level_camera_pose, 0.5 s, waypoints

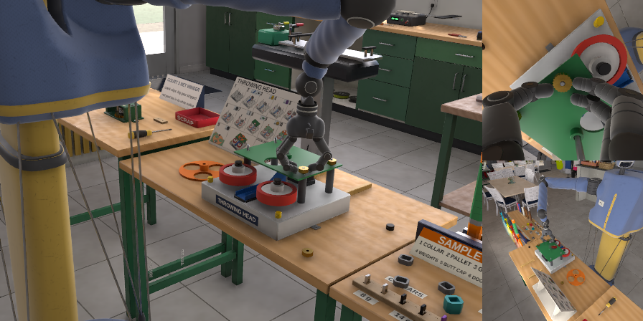R 202 630 1550, 0 100 0, -100 0 2, 29, tips 0 -26 159, 15 25 160, -15 25 160. Base. Camera 1548, 1 36 93, 100 -3 0
R550658637500600500400500502029t500500500i500500500m500500500 B500500500

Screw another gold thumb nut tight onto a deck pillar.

R546657635500600500443500418029t500499500
